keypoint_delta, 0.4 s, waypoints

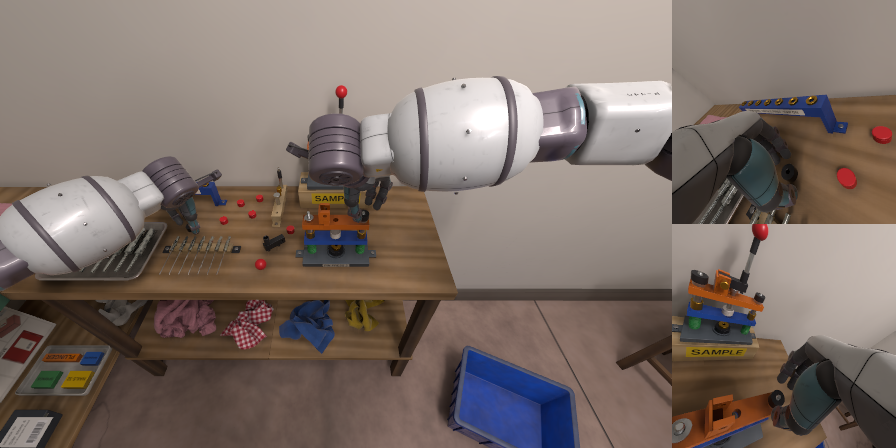R 68 444 480, 3 100 4, 66 -5 75, 38, tips 21 30 153, 34 88 154, 9 88 154. L -428 589 574, -2 100 1, 76 2 -64, 43, tips 21 -26 153, 34 -89 155, 9 -90 154. Base. Head 0 46. Camera 619, 0 72 69, 100 0 0

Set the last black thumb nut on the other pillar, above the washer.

R569469462512500492479502503t500500500i500499501m500499501 L501512502488500511511500492t500493500i500510500m500508500 B500500500
